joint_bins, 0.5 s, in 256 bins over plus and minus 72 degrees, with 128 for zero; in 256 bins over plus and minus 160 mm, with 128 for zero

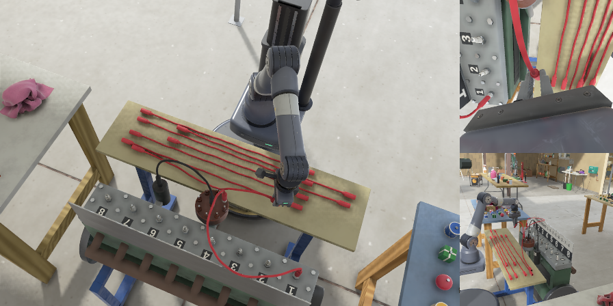R joints -26 32 66 -6 82 95, 513 199 156, 4 -9 -100, -93 -37 0, 16. Torso joints 375. Base. Camera 1100 217 1419, -47 -15 -87, -37 93 4

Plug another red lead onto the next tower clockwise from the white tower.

130 126 138 91 119 126 0 128 128 128 128
